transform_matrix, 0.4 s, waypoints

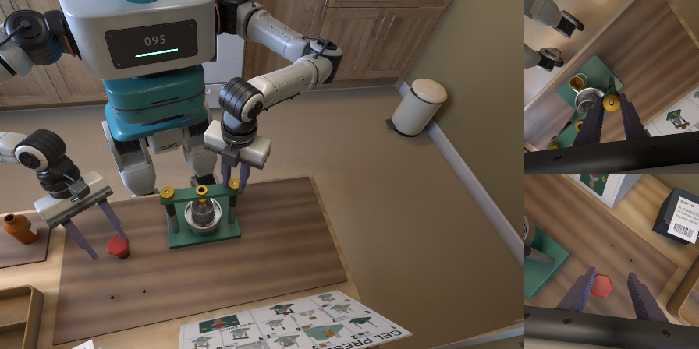R 458 -239 139, 40 12 -91, 31 -95 1, 60. L 470 70 233, 1 0 -100, 73 68 0, 29. Base. Camera 840 -124 860, -48 35 -81, 44 89 12
right matrix: 0.863 0.310 0.399 0.458 0.285 -0.951 0.123 -0.239 0.417 0.007 -0.909 0.139; gripper: 0.060
left matrix: -0.683 0.730 0.006 0.470 0.730 0.683 -0.001 0.070 -0.005 0.003 -1.000 0.233; gripper: 0.029
base: 0.000 0.000 0.000

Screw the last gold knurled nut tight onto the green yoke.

right matrix: 0.863 0.310 0.399 0.458 0.285 -0.951 0.123 -0.239 0.418 0.008 -0.908 0.139
left matrix: -0.735 0.678 0.005 0.469 0.678 0.735 -0.001 0.070 -0.005 0.003 -1.000 0.233; gripper: 0.044
